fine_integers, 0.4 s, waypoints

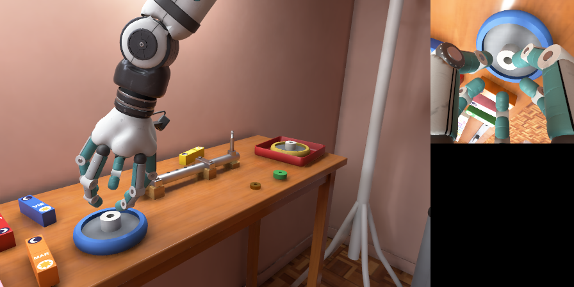R 653 403 84, 27 18 -95, -78 62 -10, 46, tips 0 -31 146, 30 -9 146, 18 25 147, -18 25 146, -29 -10 146. Camera 226 644 311, 61 -74 -29, -77 -64 1
65296,40331,8367,-12387,25263,614,4596,0,-3115,14645,2973,-931,14644,1818,2455,14664,-1827,2534,14627,-2932,-963,14638

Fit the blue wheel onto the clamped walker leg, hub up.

65725,40492,3941,-12389,25265,611,4637,0,-3139,14614,2967,-919,14649,1826,2430,14605,-1815,2480,14636,-2963,-926,14620
